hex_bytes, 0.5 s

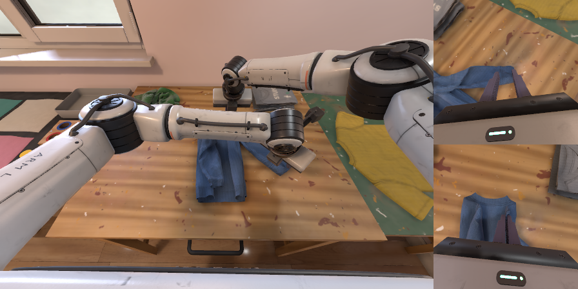R 53 447 513, 0 94 34, 100 0 -1, 4. L 217 424 284, 37 87 33, 66 0 -75, 36. Base. Camera 1305, 0 77 63, 100 0 0

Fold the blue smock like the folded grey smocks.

800800800800800800FE481380F88F800800800B73800800800
